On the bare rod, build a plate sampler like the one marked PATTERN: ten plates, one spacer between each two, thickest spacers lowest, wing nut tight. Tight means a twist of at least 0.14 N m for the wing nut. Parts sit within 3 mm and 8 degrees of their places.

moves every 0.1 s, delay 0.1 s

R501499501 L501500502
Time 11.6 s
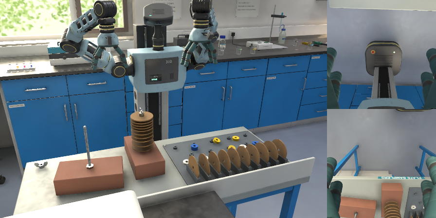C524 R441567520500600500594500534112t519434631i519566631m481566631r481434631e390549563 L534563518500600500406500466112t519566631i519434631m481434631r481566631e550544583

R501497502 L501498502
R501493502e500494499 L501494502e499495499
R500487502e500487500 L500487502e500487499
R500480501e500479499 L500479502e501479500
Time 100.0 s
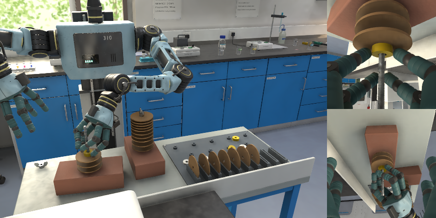C524 R407580413537593505485500599112t519434631i519566631m481566631r481434631e333527465 L440605417461572443583501445030t518524631i519478631m481489628r481512628e513577504

Li500496500m500491502r500508502
L501498502t500498500i500501500m500494501r500506501
L503496505t500497500i500504500m500501500r500499500
L507492510t500498500i500502500m500498500r500502500
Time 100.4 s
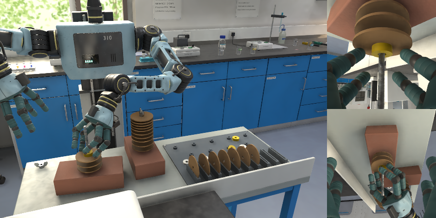C524 R407580413537593505485500599112t519434631i519566631m481566631r481434631e333527465 L440605417461572443583501445043t518531630i519472631m481476630r481524631e513577504

L511486516t500499500i500503500m500502500r500498500
L517476523t500496500i500507499m500506499r500494499
L526464529500498500500t500500501i500501500m500500501r500501500
L536455530501495500500t500498501i500498501m500497501r500503501
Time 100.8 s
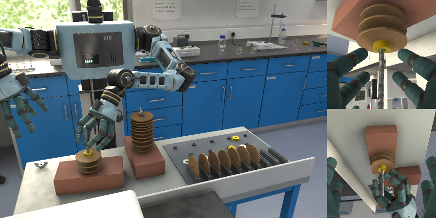C524 R407580413538593505485500599112t519434631i519566631m481566631r481434631e333527465 L443601421461572443583501445036t518528630i519476631m481477630r481523631e517576507

L548453524502491500500i500496501r500505501
L558456518504487500500t500499500
L564461514505484499500i500499500
L568467513505483499500
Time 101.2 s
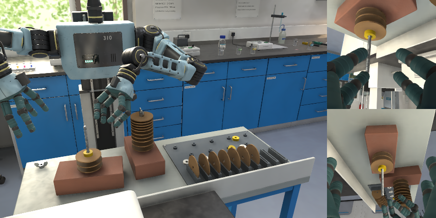C524 R407579413538593505485500599112t519434631i519566631m481566631r481434631e333527465 L458585430467573440588502453036t518526631i519474631m481475631r481526631e529571513

L571474513505482499500
L573481514505482499500
L574489514505482499500
L575498514504482498500
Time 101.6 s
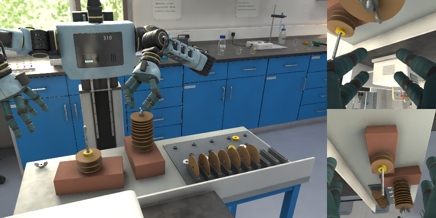C524 R407579413538593505485500599112t519434631i519566631m481566631r481434631e333527465 L483576435480576439596504473036t518526631i519474631m481474631r481526631e539565523

L575506514504482498500
L574513514504483498500
L573518514504484499500
L572522514504485499500
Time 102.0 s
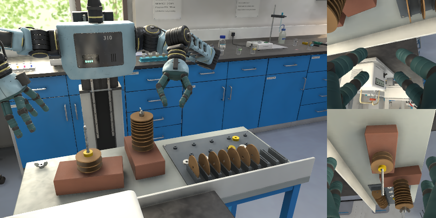C524 R408579413537593505485500599112t519434631i519566631m481566631r481434631e333527465 L509577440494580440600503494036t518526631i519474631m481474631r481526631e546562536

L571525514504486499500
L570527514503487499500
L569530513503487499500
L568531513503488499500
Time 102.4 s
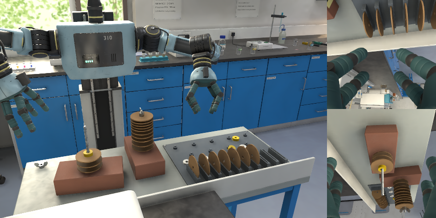C524 R408579413537593505485500599112t519434631i519566631m481566631r481434631e333527465 L537587446505582444599503512036t518526631i519474631m481474631r481526631e550559551

L568532513503488499500
L565534511502489498500e501498509
L559538508502490498500
L546540504502492499500
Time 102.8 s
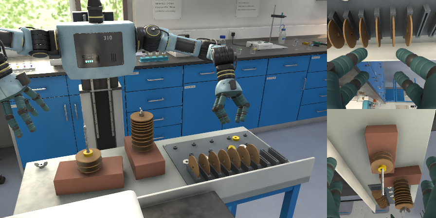C524 R408579413537593505485500599112t519434631i519566631m481566631r481434631e333527465 L561599450513584448597501526036t518526631i519474631m481474631r481526631e550559555

L528538498
L513530495
L503517495500499499500
hold
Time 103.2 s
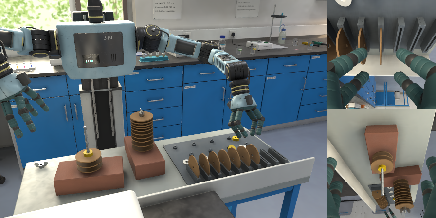C524 R408579413537593505485500599112t519434631i519566631m481566631r481434631e333527465 L571611450516585450595501531036t518526631i519474631m481474631r481526631e549562553

hold
L498499501
hold
hold
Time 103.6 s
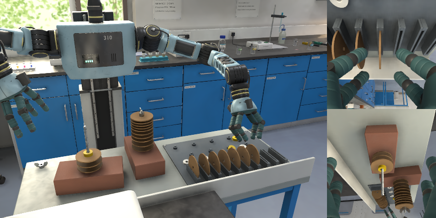C524 R408579413537593505485500599112t519434631i519566631m481566631r481434631e333527465 L571612449517585450595500532036t518526631i519474631m481474631r481526631e549563552

hold
L498499500
hold
hold
hold
